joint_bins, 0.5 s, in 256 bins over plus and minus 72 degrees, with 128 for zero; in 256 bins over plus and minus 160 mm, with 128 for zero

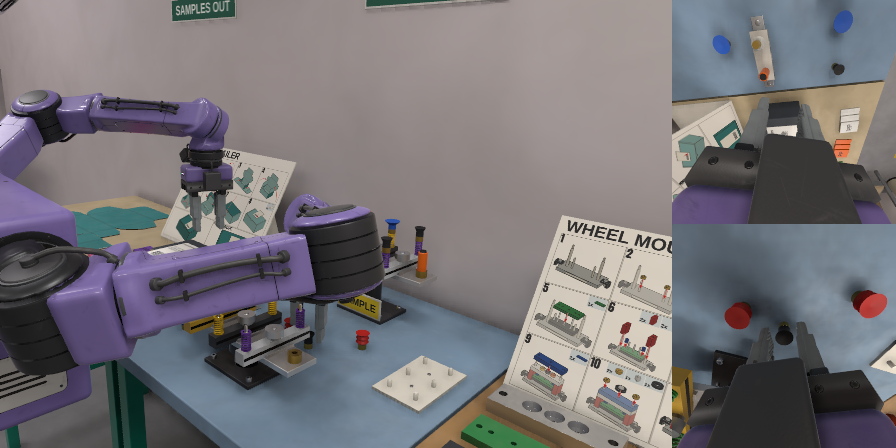R joints 105 39 71 99 -51 -95 53, 510 -149 30, 0 0 -100, 54 -84 0, 32. L joints 125 38 69 98 -29 -107 -17, 493 146 171, 0 -1 -100, -96 27 0, 38. Torso joints 676. Base. Camera -80 -779 477, 69 67 -27, 70 -71 4

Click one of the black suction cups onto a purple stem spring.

127 128 127 128 127 130 127 87 128 128 128 128 128 128 128 103 128 128 128 128
